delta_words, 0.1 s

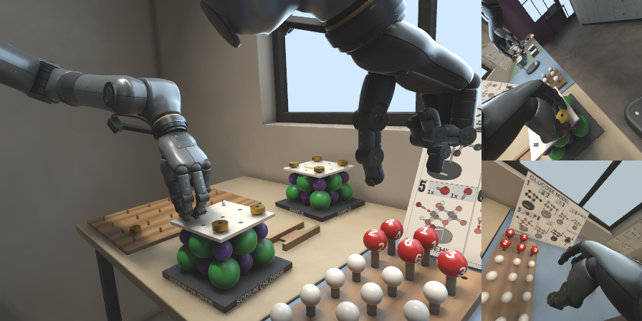R 162 86 332, 0 100 0, 97 0 22, 40, tips 17 8 124, 27 84 125, 6 44 75, -13 40 67. L -115 200 578, -1 100 0, -60 -1 80, 25, tips 16 -27 123, 25 -68 124, 6 -69 125, -13 -41 59. Base. Camera 329, -2 20 98, 100 8 0

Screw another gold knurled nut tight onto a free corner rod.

R right 0 tipaway 0 close 1t500500500i500500500m500500500r500500500 L near 2 ccw 25 tipright 1 close 1t501497501i500498501m500501500r500501508 B500500500
